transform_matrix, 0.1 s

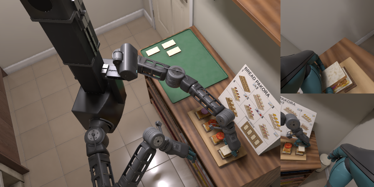R 451 -251 1134, 0 0 -100, 100 0 0, 96, tips 15 -12 123, 21 106 124, 4 106 125, -13 107 122. L 691 -86 859, -1 1 -100, -58 82 1, 28, tips 16 -17 107, 16 -76 108, 6 -44 72, -10 -41 64. Base. Camera 541 -691 2404, -23 49 -84, 97 21 -14
right matrix: 0.000 1.000 0.000 0.451 1.000 0.000 0.000 -0.251 0.000 0.000 -1.000 1.134; gripper: 0.096; thumb: 0.015 -0.012 0.123; index: 0.021 0.106 0.124; middle: 0.004 0.106 0.125; ring: -0.013 0.107 0.122
left matrix: -0.817 -0.576 -0.007 0.691 -0.576 0.817 0.011 -0.086 -0.001 0.013 -1.000 0.859; gripper: 0.028; thumb: 0.016 -0.017 0.107; index: 0.016 -0.076 0.108; middle: 0.006 -0.044 0.072; ring: -0.010 -0.041 0.064
base: 0.000 0.000 0.000

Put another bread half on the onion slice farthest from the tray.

left matrix: -0.818 -0.576 -0.006 0.691 -0.576 0.817 0.011 -0.086 -0.001 0.012 -1.000 0.859; gripper: 0.027; thumb: 0.016 -0.018 0.107; ring: -0.010 -0.041 0.063
